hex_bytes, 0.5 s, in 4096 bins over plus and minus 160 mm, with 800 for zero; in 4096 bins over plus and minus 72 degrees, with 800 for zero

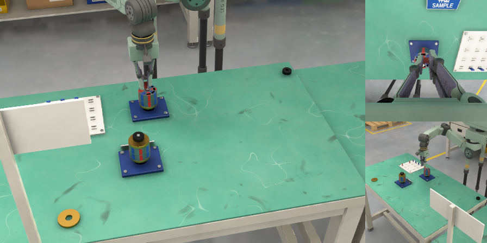R -118 943 1247, -1 100 0, -98 -1 -20, 12. Base. Camera 1088, 0 67 75, 100 0 0

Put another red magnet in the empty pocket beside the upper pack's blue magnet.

80B7BF884800800800F0C800800800
